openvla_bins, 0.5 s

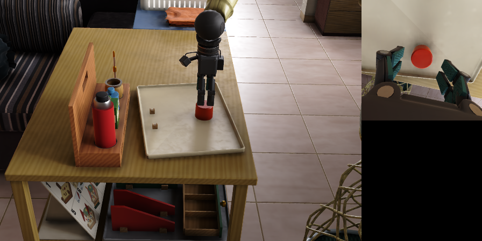R 77 -83 1472, -3 83 56, 2 -56 83, 82. Camera 838, 3 -83 -56

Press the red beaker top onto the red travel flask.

128 139 136 128 128 128 187
